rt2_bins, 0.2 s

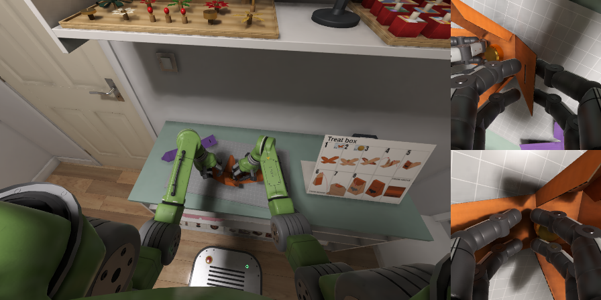R 496 1 824, -10 36 -93, -25 89 37, 8, tips 19 -12 146, 18 13 147, -18 12 146, -18 -12 147. L 463 114 897, 8 -30 -95, -26 91 -31, 10, tips 18 13 146, 18 -13 146, -18 -13 146, -18 13 147. Base. Camera 105 11 1576, 58 9 -81, 15 -99 0

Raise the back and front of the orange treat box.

0 128 128 128 128 128 128 231 127 128 128 128 128 128 128 128 128 128 128 128 128 128 129 128 127 127 229 128 128 128 128 127 129 128 128 128 128 128 128 128 128 128
